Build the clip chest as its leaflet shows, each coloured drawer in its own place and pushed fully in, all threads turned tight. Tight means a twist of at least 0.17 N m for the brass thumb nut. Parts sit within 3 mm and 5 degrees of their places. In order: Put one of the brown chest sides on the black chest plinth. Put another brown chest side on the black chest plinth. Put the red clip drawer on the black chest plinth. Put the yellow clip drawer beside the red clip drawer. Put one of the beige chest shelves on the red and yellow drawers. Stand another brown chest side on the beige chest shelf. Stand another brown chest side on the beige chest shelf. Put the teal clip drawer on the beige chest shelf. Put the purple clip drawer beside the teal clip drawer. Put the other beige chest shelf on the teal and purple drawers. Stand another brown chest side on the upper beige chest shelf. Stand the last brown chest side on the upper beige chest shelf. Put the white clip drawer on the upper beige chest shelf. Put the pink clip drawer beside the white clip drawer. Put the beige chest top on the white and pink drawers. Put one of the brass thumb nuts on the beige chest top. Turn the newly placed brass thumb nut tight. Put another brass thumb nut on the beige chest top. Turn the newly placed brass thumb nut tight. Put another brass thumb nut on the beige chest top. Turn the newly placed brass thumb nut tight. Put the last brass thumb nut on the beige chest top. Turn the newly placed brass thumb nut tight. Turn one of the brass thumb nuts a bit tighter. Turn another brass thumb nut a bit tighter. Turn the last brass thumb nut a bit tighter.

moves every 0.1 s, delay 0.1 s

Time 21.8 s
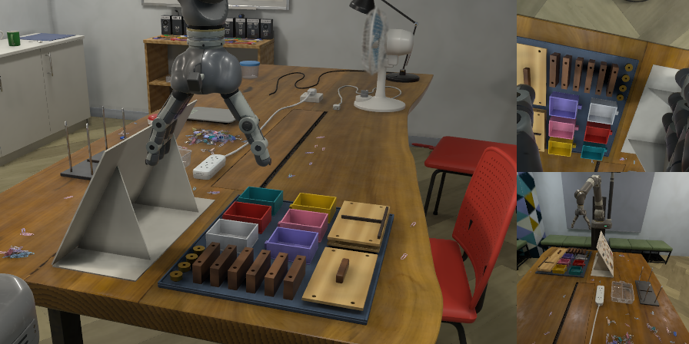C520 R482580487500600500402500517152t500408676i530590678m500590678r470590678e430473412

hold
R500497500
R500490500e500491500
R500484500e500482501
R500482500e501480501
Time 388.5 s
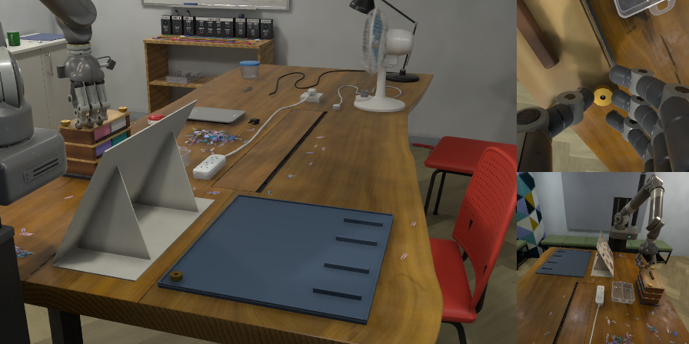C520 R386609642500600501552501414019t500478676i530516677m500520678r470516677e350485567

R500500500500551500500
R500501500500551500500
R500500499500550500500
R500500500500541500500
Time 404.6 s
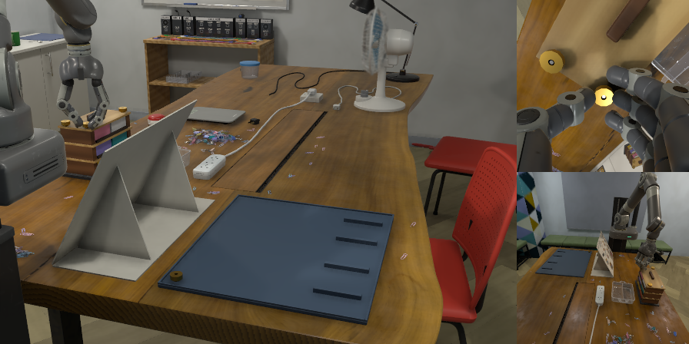C520 R386609642500600500600500505019t500479675i530512676m500521678r470514677e366479566

R501500500500551499500
R501500499500551500500m500492497
R501499499500551500500t500507498
R501500499500551500500
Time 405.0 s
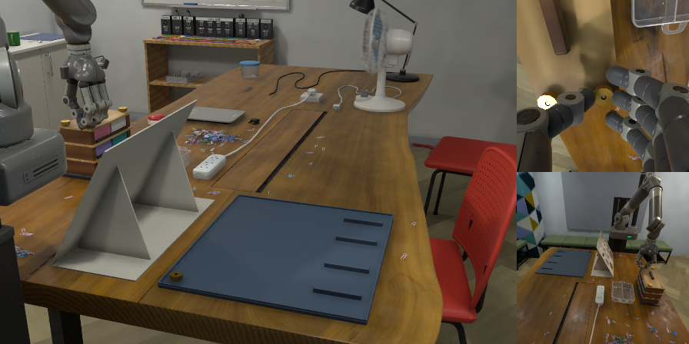C520 R386609642500600500574500433019t500479675i530512676m500521678r470514677e357482567

R500500499500551500500
R500500499500551500500
R500500499500552500500
R500500499499551500500
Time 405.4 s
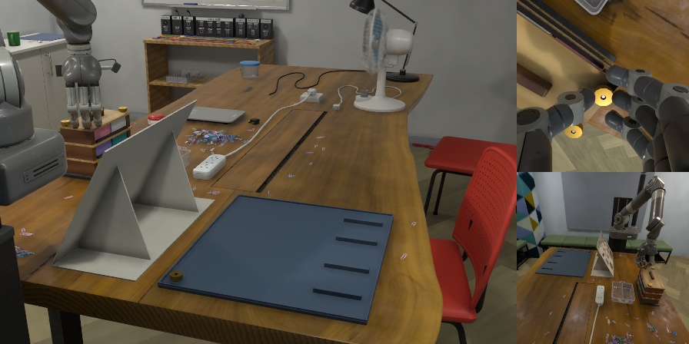C520 R386609642500600501514501401019t500479676i530512676m500521678r470514677e350485567

R500500499499549500500
R500500499500541499500
R500499499500530499500t500507498
R499499499500516500500
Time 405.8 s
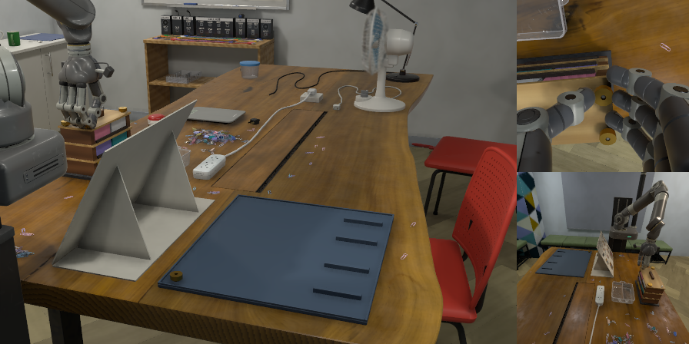C520 R386609642501600500444501417019t500479676i530512676m500521678r470514677e339493568

hold
R500500499t500507498
Ri500501501m500493498
Rt500505498m500495498
R500499499500494500500t500502500i500499500m500498500
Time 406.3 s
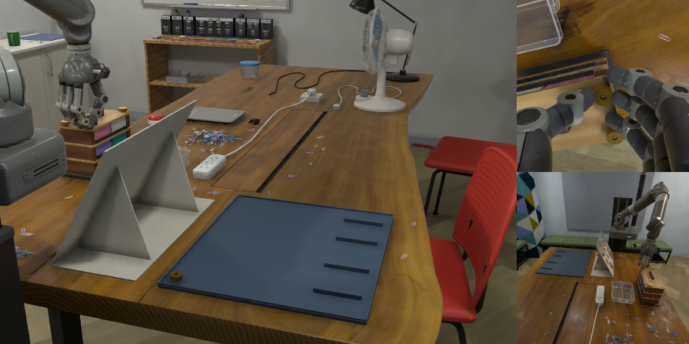C520 R386609642500600501440501420019t500479676i530513676m500521678r470514677e338493569

R500498499500488500500t500499500i500500499m500501500r500501500
R500498500499478500500t500498500i500502499m500502500r500503500
R499499500499467500500t500497500i500504500m500504500r500504500
R500500500500457500500t500496500i500505500m500505500r500505500
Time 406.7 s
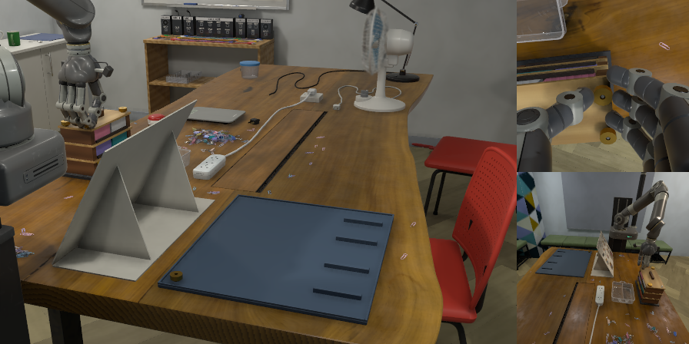C520 R386609642501600500463500407022t500477676i530514676m500522678r470516677e343490568

R500500499500451500500t500495500i500509501m500503500r500508501
R500499500500449500500t500495499i500509501r500507501
R500499501500448500500t500498500
R500500500500448501500i500504501r500503501
